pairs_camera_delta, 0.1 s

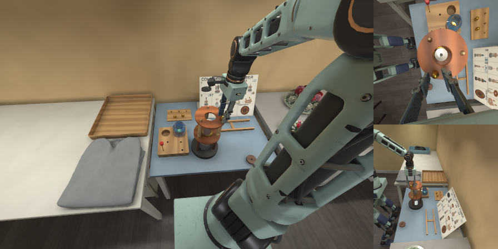R 167 -42 613, -2 65 76, -21 -74 64, 38. Base. Camera 763, 0 -64 -76

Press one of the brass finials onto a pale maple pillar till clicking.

position x=-2 y=-20 z=-22 | base forward=+0 left=+0 turn_left=+0.0
